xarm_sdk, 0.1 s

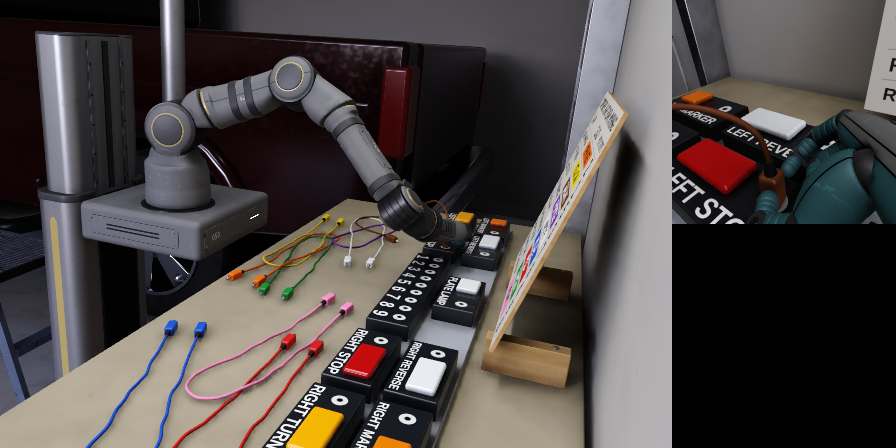R 598 162 48, -19 74 -64, 96 28 4, 10, tips 18 22 91, 15 52 91, 5 38 53. Base. Camera 783 -1014 432, -33 90 -29, 93 36 6
arm.set_servo_cartesian([598.1, 161.5, 47.9, 176.6, -50.2, 109.1])
arm.set_gripper_position(109)
arm.move_thumb(18.2, 22.1, 90.8)
arm.move_index(14.9, 52.3, 91.1)
arm.move_middle(5.3, 37.8, 52.9)
base.move(0.0, 0.0, 0.0)

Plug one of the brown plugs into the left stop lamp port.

arm.set_servo_cartesian([606.2, 130.4, 66.3, 176.5, -50.3, 109.1])
arm.set_gripper_position(144)
arm.move_thumb(17.2, 21.1, 90.9)
arm.move_index(14.9, 55.3, 91.0)
arm.move_middle(5.3, 36.7, 55.9)
